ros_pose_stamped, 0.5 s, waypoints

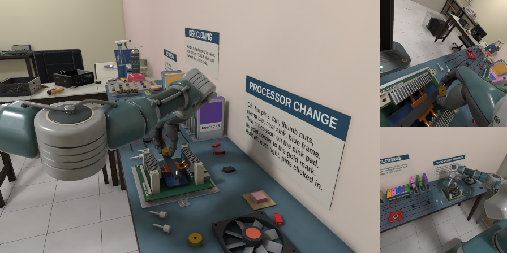R 565 -96 67, 1 0 -100, -40 91 -1, 19, tips 15 29 124, 24 63 125, 6 63 125, -10 42 56, -22 42 51. Base. Camera 371 -772 429, 34 86 -38, 93 -37 -1
pose: {position: {x: 0.5648, y: -0.0961, z: 0.0671}, orientation: {x: -0.207, y: 0.978, z: -0.003, w: 0.002}}
gripper: {position: 0.0188}
thumb: {thumb_x: 0.0152, thumb_y: 0.0290, thumb_z: 0.1240}
index: {index_x: 0.0244, index_y: 0.0627, index_z: 0.1251}
middle: {middle_x: 0.0059, middle_y: 0.0628, middle_z: 0.1249}
ring: {ring_x: -0.0100, ring_y: 0.0421, ring_z: 0.0564}
little: {little_x: -0.0218, little_y: 0.0415, little_z: 0.0514}
base: {forward: 0.0000, left: 0.0000, turn_left: 0.000}

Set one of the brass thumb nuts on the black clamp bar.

pose: {position: {x: 0.5637, y: -0.0968, z: 0.0665}, orientation: {x: 0.020, y: 1.000, z: 0.000, w: 0.005}}
gripper: {position: 0.0050}
thumb: {thumb_x: 0.0165, thumb_y: 0.0442, thumb_z: 0.1195}
index: {index_x: 0.0228, index_y: 0.0542, index_z: 0.1224}
middle: {middle_x: 0.0061, middle_y: 0.0553, middle_z: 0.1217}
ring: {ring_x: -0.0095, ring_y: 0.0410, ring_z: 0.0575}
little: {little_x: -0.0211, little_y: 0.0407, little_z: 0.0521}
base: {forward: 0.0000, left: 0.0009, turn_left: 0.001}
